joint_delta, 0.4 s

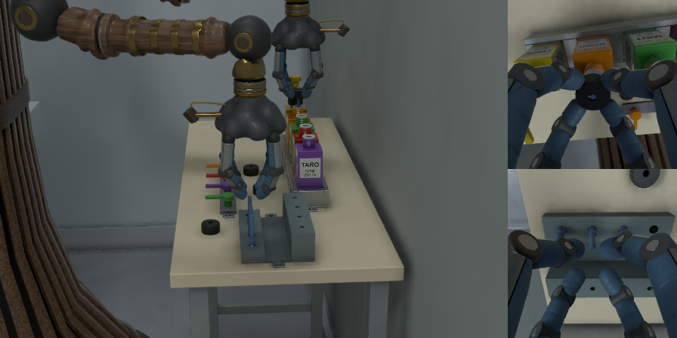R joints 69 -5 -51 94 -4 -91 -63, 502 -348 123, -1 0 -100, 71 70 0, 30, tips 0 -25 179, 25 0 179, 0 25 179, -25 0 179. L joints -36 15 31 84 -9 -96 132, 637 127 193, 2 1 -100, 61 -79 0, 31, tips 0 26 178, 25 0 178, -1 -24 179, -25 1 178. Torso joints 712. Base. Camera 458 -1734 656, 3 94 -34, 100 -4 -1

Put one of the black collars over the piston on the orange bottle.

R500500500500500500500501i500500500m500500500r500500500 L501499500486500515501485t499488494i481501490m501518490r515498493 B500500500
